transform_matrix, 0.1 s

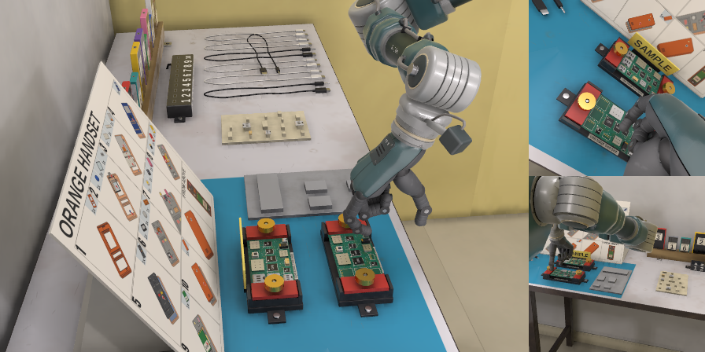R 400 58 77, -26 1 -96, 96 -3 -26, 41, tips 15 6 122, 15 81 115, 6 43 74, -10 40 66, -21 39 59. Base. Camera 631 740 616, -7 -84 -54, -100 9 -2
matrix: 0.030 0.964 -0.263 0.400 1.000 -0.028 0.013 0.058 0.005 -0.264 -0.965 0.077; gripper: 0.041; thumb: 0.015 0.006 0.122; index: 0.015 0.081 0.115; middle: 0.006 0.043 0.074; ring: -0.010 0.040 0.066; little: -0.021 0.039 0.059
base: 0.000 0.000 0.000

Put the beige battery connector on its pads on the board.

matrix: 0.051 0.997 -0.049 0.420 0.999 -0.050 0.009 0.028 0.007 -0.050 -0.999 0.068; gripper: 0.028; thumb: 0.016 0.017 0.106; index: 0.017 0.072 0.108; ring: -0.011 0.040 0.066
